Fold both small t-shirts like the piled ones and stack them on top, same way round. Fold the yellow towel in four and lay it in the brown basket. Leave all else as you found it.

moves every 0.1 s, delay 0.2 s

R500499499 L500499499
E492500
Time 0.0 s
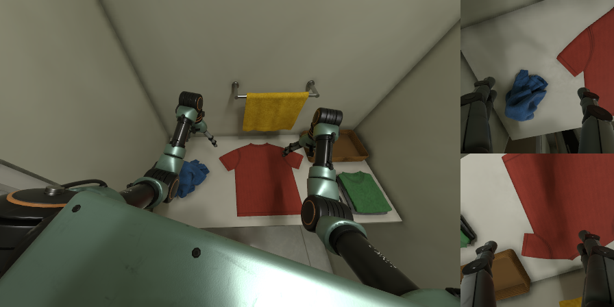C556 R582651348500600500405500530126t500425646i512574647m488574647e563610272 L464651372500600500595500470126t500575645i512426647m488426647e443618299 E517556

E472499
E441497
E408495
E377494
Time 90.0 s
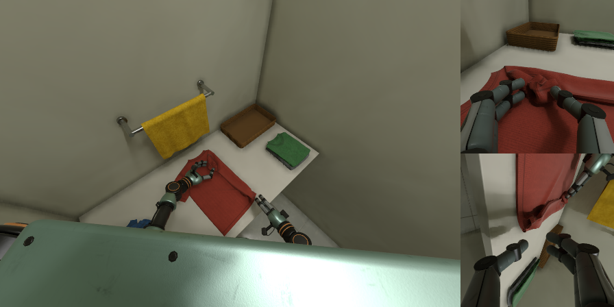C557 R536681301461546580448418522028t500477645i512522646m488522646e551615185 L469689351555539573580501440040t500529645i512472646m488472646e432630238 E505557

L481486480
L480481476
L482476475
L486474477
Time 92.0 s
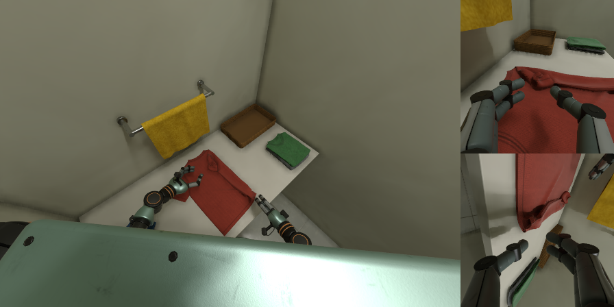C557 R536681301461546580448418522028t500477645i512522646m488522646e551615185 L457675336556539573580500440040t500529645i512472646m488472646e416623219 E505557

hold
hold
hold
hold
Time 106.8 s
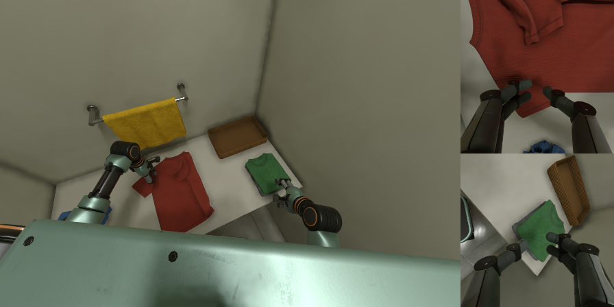C557 R549655305481576562516440579028t500477645i512522646m488522646e547619191 L403678331500600500541499409017t500518645i512483646m488483646e394616252 E505557

L492499501 B504486508
L492499501 B504487508
L492499501500501500500 B505487508
L494499502500502500500 B505487507
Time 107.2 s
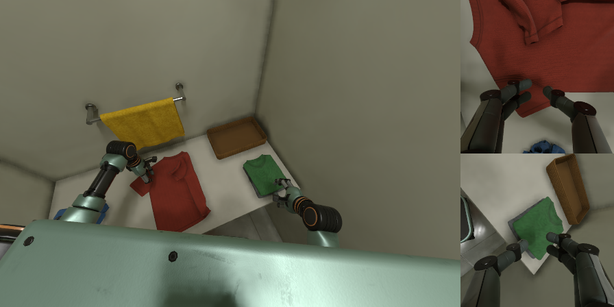C557 R549655306481576562516440579028t500477645i512522646m488522646e547619191 L399678332500600500539500408017t500518645i512483646m488483646e392614253 E505557

L494499502 B504487506
L494499501500502501500 B504488506
L493499500 B504488507
L494499500500501500500 B504489506
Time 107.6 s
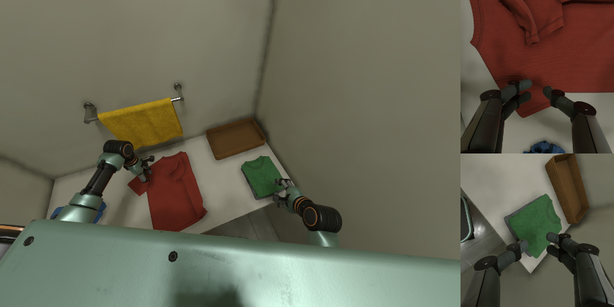C557 R549655305481576562516441579028t500477645i512522646m488522646e547619191 L396678333501600500537500407017t500518645i512483646m488483646e391613254 E505557

L494499501500501500500 B503490506
L495499501 B503490505
L495499501500501500500 B503491505
L496498500 B503491505
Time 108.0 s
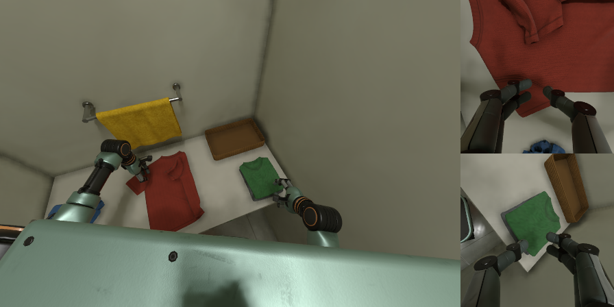C557 R549655305481576562516440579028t500477645i512522646m488522646e547619191 L393678334500600500535500406017t500518645i512483646m488483646e390612255 E505557

L496498500500501500500 B503492505
L496499500 B503492504
L496499501501501500500 B503493504
L496499501 B502493504
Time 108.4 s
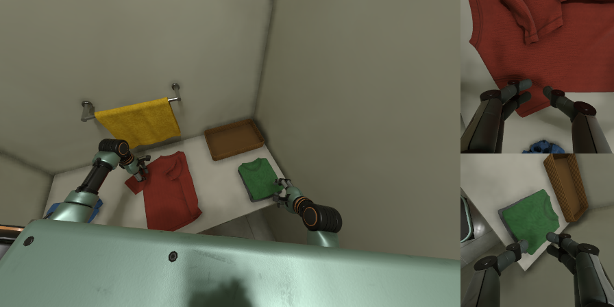C557 R549655306481576562516440579028t500477645i512522646m488522646e548619191 L391677334500600500534499406017t500518645i512483646m488483646e389611255 E505557

L497499500500501500500 B502494503
L498499500 B502495503
L498498500 B502496503
L498499500 B501496502
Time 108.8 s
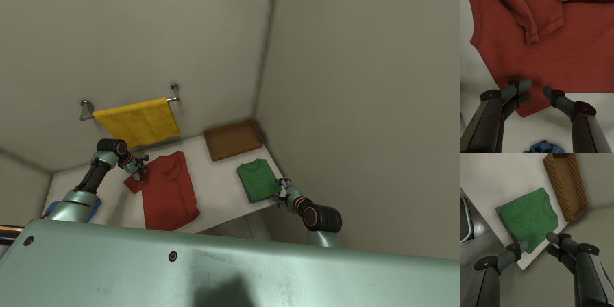C557 R549655306481576562516440579028t500477645i512522646m488522646e548619191 L390678335500600500533500405017t500518645i512483646m488483646e388611256 E505557

L498499500 B501496502
L500499499500501500500 B501497502
L500498499 B501498501
hold
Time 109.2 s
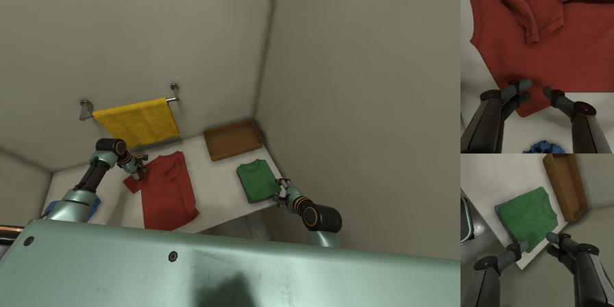C557 R549655305481576562516440579028t500477645i512522646m488522646e548619191 L389678335500600500532500405017t500518645i512483646m488483646e389610256 E505557

B500499500
hold
hold
L496500496502497499500t500502500i500498500m500498500
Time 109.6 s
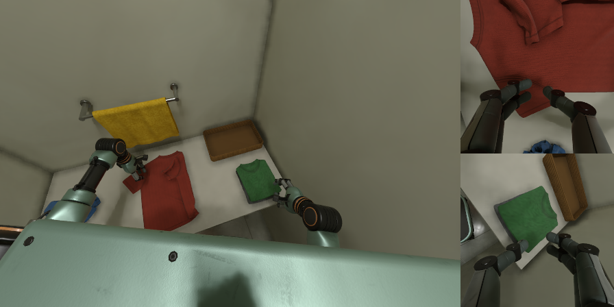C557 R549655305481576562516440579028t500477645i512522646m488522646e548619191 L388678335500600500532500405017t500518645i512483646m488483646e388610256 E505557

L489502493503493497500t500505500i500495500m500495500
L481503489505489495500t500505500i500495500
L477504487507486494500
L475505486507484494500
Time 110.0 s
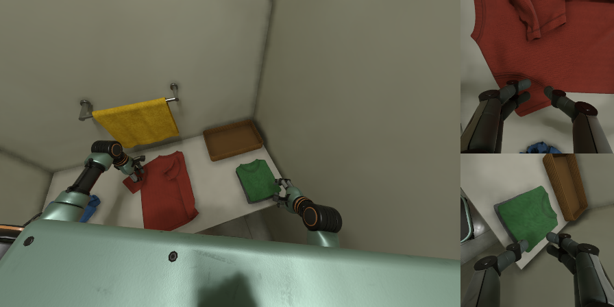C557 R549655305481576562516440579028t500477645i512522646m488522646e548619191 L385678334503600502538501407022t500520645i512481646m488481646e386608254 E505557

L476505486507484494500
L477505486507485493500
L478504487507486494500
L482503490506488495500
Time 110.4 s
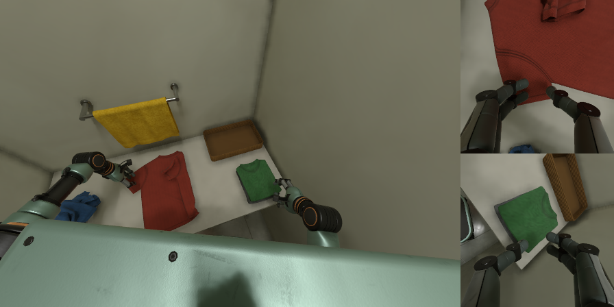C557 R549655306481576562516440579028t500477645i512522646m488522646e548619191 L375681329510599514557505418027t500523645i512478646m488478646e376598247 E505557

L486502493504491497500
L493500496502496498500
hold
hold
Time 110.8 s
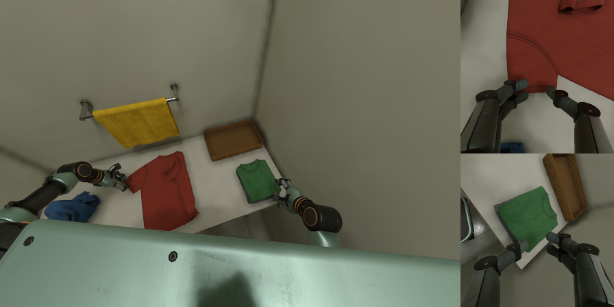C557 R549655306481576562516440579028t500477645i512522646m488522646e549619192 L368682326514597522570507429027t500523645i512478646m488478646e370589243 E505557

hold
hold
hold
L502499500
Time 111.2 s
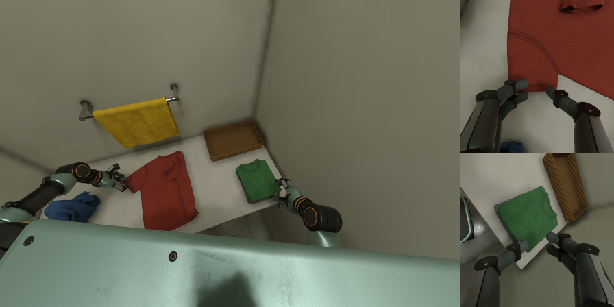C557 R549655306481576562516440579028t500477645i512522646m488522646e548619191 L368682326514596523570507428027t500523645i512478646m488478646e370588243 E505557

L503499500
hold
L501499499
hold
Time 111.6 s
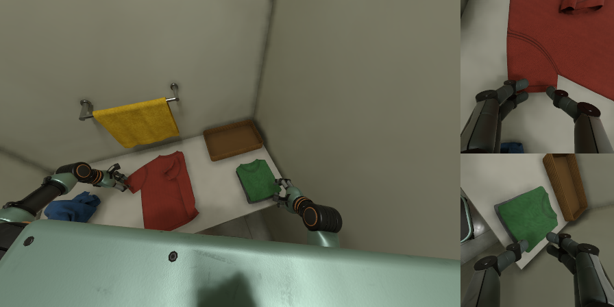C557 R549655306481576562516440579028t500477645i512522646m488522646e548619191 L369682326514596523569507428027t500523645i512478646m488478646e370589243 E505557

hold
L500502499
L500506500501500501500
L500511500501501501500
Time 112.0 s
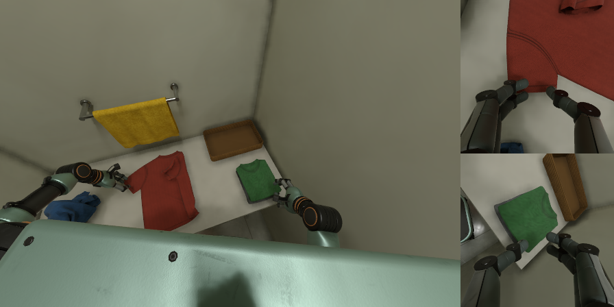C557 R549655306481576562516440579028t500477645i512522646m488522646e548619191 L368683326514596523569507428027t500523645i512478646m488478646e370589243 E505557

L500514500501502501500
L500515500501502501500
L499515500
L499511500501501501500
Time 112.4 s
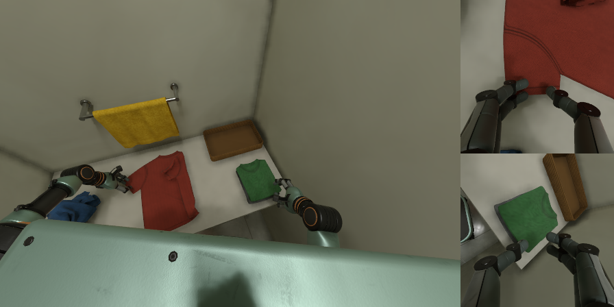C557 R549655306481576562516440579028t500477645i512522646m488522646e548619191 L368688326514596524568508427027t500523645i512478646m488478646e373594243 E505557

L500508500501501501500
hold
hold
hold
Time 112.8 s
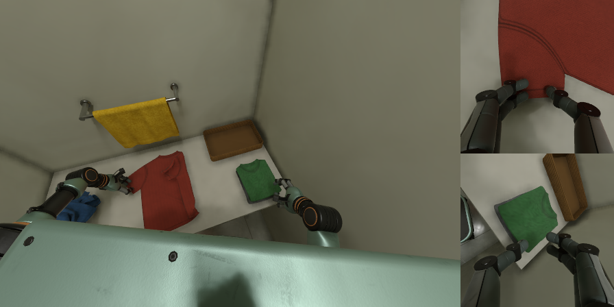C557 R549655306481576562516440579028t500477645i512522646m488522646e548619191 L368693326513596524567509426027t500523645i512478646m488478646e376599244 E505557

hold
hold
L501500499
L501501499
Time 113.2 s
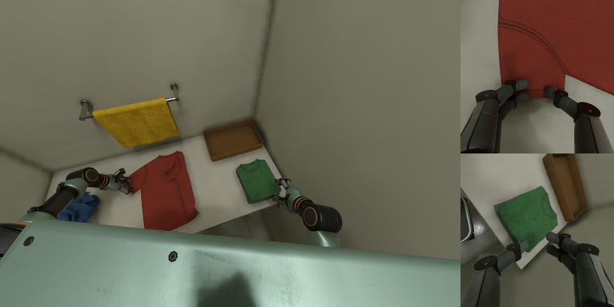C557 R549655306481576562516440579028t500477645i512522646m488522646e548619191 L368693326513596524567510426027t500523645i512478646m488478646e377599244 E505557

L501501500
L501501500
L501501500
L501501500
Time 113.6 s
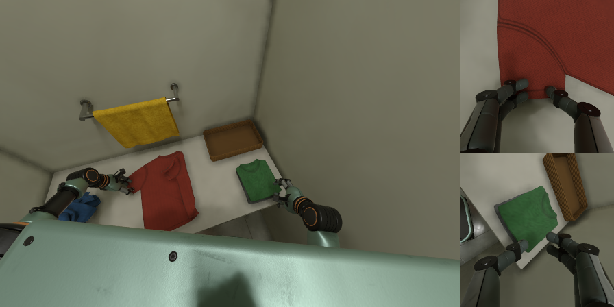C557 R549655306481576562516440579028t500477645i512522646m488522646e548619191 L368693327513596524567510426027t500523645i512478646m488478646e377600244 E505557

hold
hold
Lt500501501
Lt500502501
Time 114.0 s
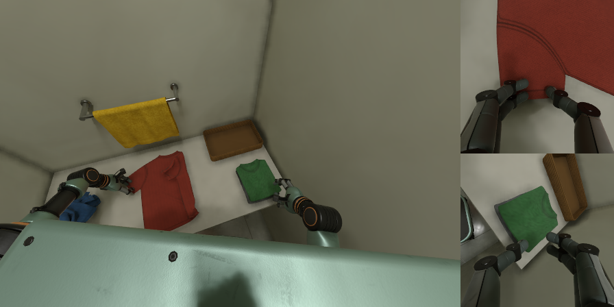C557 R549655306481576562516440579028t500477645i512522646m488522646e548619192 L367693327513596524567509426027t500522645i512478646m488478646e377600244 E505557

hold
hold
L501501500501500501500t500496500i500504500m500505500
hold
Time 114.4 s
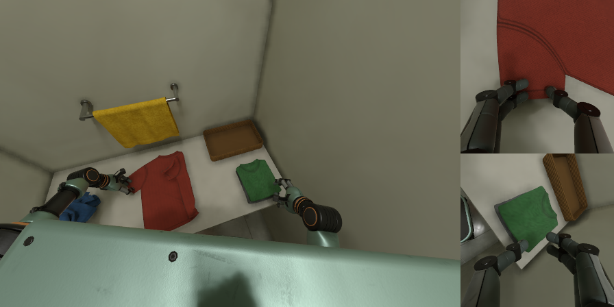C557 R549655306481576562516440579028t500477645i512522646m488522646e548619192 L367693327513596524567509426027t500522645i512478646m488478646e377600244 E505557

L501502500502499502500t500496500i500504500
Lt500496500i500505500m500505500
L500501499t500496500m500505500
L500501499501500501500t500497501i500504500
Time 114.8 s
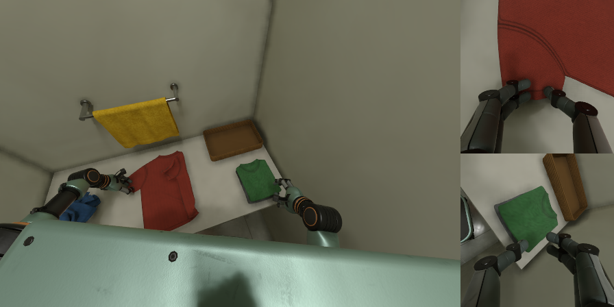C557 R549655306481576562516440579028t500477645i512522646m488522646e548619192 L368693327512596526567512427019t500518645i512482646m488483646e377600244 E505557

L500501499502500502500t500497501i500505500m500505500
L501502500t500497501m500505500
L501502499501499501500t500496500i500505500m500505500
Lt500496500i500505500m500505500
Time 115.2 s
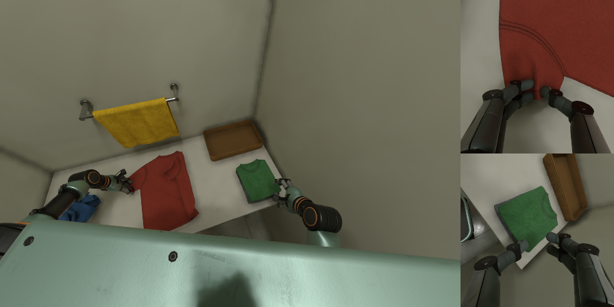C557 R549655306481576562516440579028t500477645i512522646m488522646e548619192 L368693327510596528567514427010t500514645i512487646m488487647e377599243 E505557

Lt500496500i500505500m500505500
Lt500496500i500505500m500505500
L501502499500500500500t500496500i500505500m500501500
Lt500496500i500505500
